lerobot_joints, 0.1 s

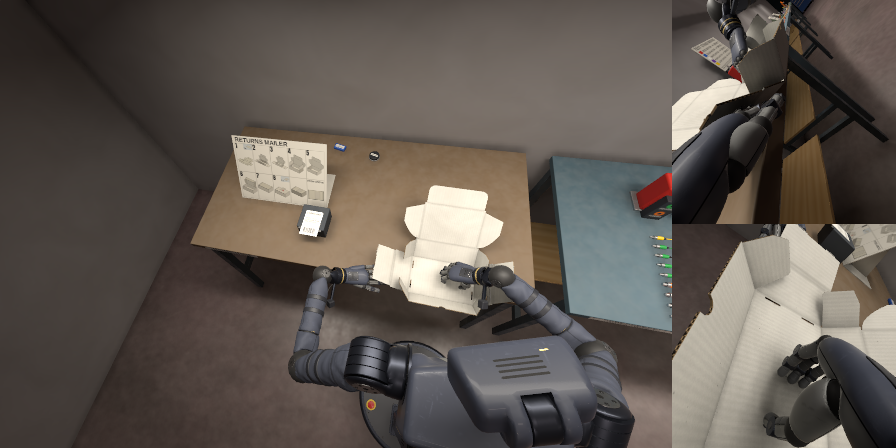R joints 34 32 -58 107 56 -63 -19, 426 -29 858, 0 -2 -100, 27 96 -2, 44, tips 15 18 124, 21 77 125, 4 76 125, -13 77 122, -28 78 109. L joints -14 37 7 96 96 -71 -100, 386 293 813, 29 -29 -91, -12 93 -34, 27, tips 55 -104 75, 26 -140 101, 5 -152 103, -18 -142 101, -40 -121 87. Torso joints 761. Base. Camera 44 220 2022, 42 19 -89, 23 -97 -10
{"right_j1.pos": 33.7, "right_j2.pos": 31.9, "right_j3.pos": -57.6, "right_j4.pos": 107.0, "right_j5.pos": 56.0, "right_j6.pos": -63.4, "right_j7.pos": -18.5, "right_grip.pos": 46, "right_thumb_x.pos": 15.1, "right_thumb_y.pos": 17.5, "right_thumb_z.pos": 124.0, "right_index_x.pos": 21.0, "right_index_y.pos": 76.8, "right_index_z.pos": 125.5, "right_middle_x.pos": 3.7, "right_middle_y.pos": 76.1, "right_middle_z.pos": 125.2, "right_ring_x.pos": -12.7, "right_ring_y.pos": 77.5, "right_ring_z.pos": 121.9, "right_little_x.pos": -27.7, "right_little_y.pos": 78.5, "right_little_z.pos": 109.2, "left_j1.pos": -14.1, "left_j2.pos": 37.4, "left_j3.pos": 6.9, "left_j4.pos": 95.8, "left_j5.pos": 96.2, "left_j6.pos": -71.1, "left_j7.pos": -100.1, "left_grip.pos": 28, "left_thumb_x.pos": 55.2, "left_thumb_y.pos": -103.8, "left_thumb_z.pos": 74.8, "left_index_x.pos": 26.3, "left_index_y.pos": -140.5, "left_index_z.pos": 100.7, "left_middle_x.pos": 5.1, "left_middle_y.pos": -151.7, "left_middle_z.pos": 103.4, "left_ring_x.pos": -17.6, "left_ring_y.pos": -141.9, "left_ring_z.pos": 101.4, "left_little_x.pos": -39.7, "left_little_y.pos": -121.5, "left_little_z.pos": 87.2, "t1.pos": 760.8, "forward.pos": 0.0, "left.pos": 0.0, "turn_left.pos": 0.0}

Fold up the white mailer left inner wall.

{"right_j1.pos": 33.7, "right_j2.pos": 31.3, "right_j3.pos": -58.6, "right_j4.pos": 105.5, "right_j5.pos": 54.9, "right_j6.pos": -64.2, "right_j7.pos": -18.4, "right_grip.pos": 50, "right_thumb_x.pos": 15.2, "right_thumb_y.pos": 17.4, "right_thumb_z.pos": 124.0, "right_index_x.pos": 21.1, "right_index_y.pos": 84.5, "right_index_z.pos": 126.4, "right_middle_x.pos": 3.7, "right_middle_y.pos": 76.2, "right_middle_z.pos": 125.2, "right_ring_x.pos": -12.7, "right_ring_y.pos": 77.3, "right_ring_z.pos": 121.9, "right_little_x.pos": -27.7, "right_little_y.pos": 78.5, "right_little_z.pos": 109.2, "left_j1.pos": -0.4, "left_j2.pos": 39.2, "left_j3.pos": -1.3, "left_j4.pos": 85.0, "left_j5.pos": 97.5, "left_j6.pos": -79.9, "left_j7.pos": -98.8, "left_grip.pos": 29, "left_thumb_x.pos": 55.3, "left_thumb_y.pos": -104.3, "left_thumb_z.pos": 75.0, "left_index_x.pos": 26.6, "left_index_y.pos": -143.6, "left_index_z.pos": 96.7, "left_middle_x.pos": 3.2, "left_middle_y.pos": -154.3, "left_middle_z.pos": 99.9, "left_ring_x.pos": -17.2, "left_ring_y.pos": -145.0, "left_ring_z.pos": 97.3, "left_little_x.pos": -39.9, "left_little_y.pos": -123.8, "left_little_z.pos": 84.6, "t1.pos": 760.1, "forward.pos": -0.2, "left.pos": 0.0, "turn_left.pos": 0.0}
